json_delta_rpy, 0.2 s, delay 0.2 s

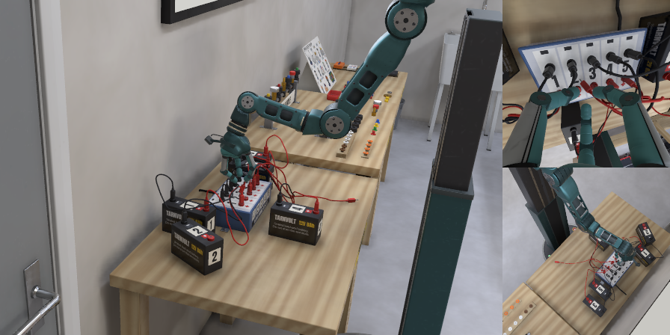R 503 30 143, -13 -21 -97, -60 -76 24, 25, tips 0 -21 153, 18 10 153, -18 10 153. Base. Camera 20 1632 888, 25 -89 -39, -95 -30 6

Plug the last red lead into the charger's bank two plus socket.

{"arm": {"position": {"x": -0.3, "y": -0.7, "z": -11.0}}}
